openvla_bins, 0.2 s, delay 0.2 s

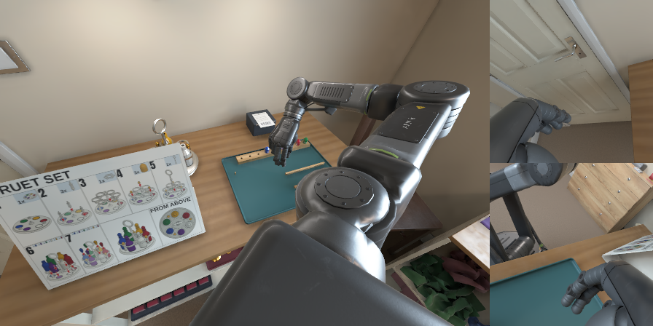R 139 -15 649, 5 73 68, -58 58 -57, 33, tips 15 23 124, 24 71 125, 7 71 125, -10 40 66, -22 40 59. L -582 32 149, -2 68 73, 81 44 -39, 96, tips 15 12 123, 21 -106 124, 4 -106 125, -13 -107 122, -28 -104 102. Base. Head -54 46. Camera 602, 2 -68 -73

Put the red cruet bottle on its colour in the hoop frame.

164 134 122 125 134 128 88 128 128 128 128 128 128 128 128 128 128 128 128 128 128 128 128 128 128 128 128 128 255 128 128 128 128 128 128 128 128 128 128 128 128 128 128 128 128 128 128 128 128
